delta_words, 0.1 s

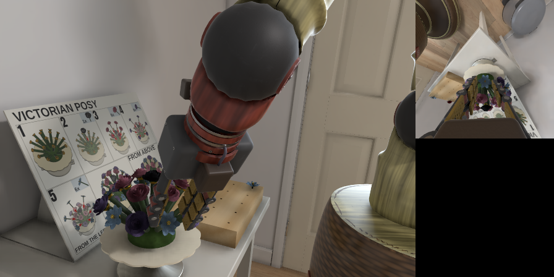R -35 226 437, -26 82 51, -90 -2 -43, 37. Base. Camera 390, 2 25 97, 100 -7 0

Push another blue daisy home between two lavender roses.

R up 1 near 2 open 7 B500500500
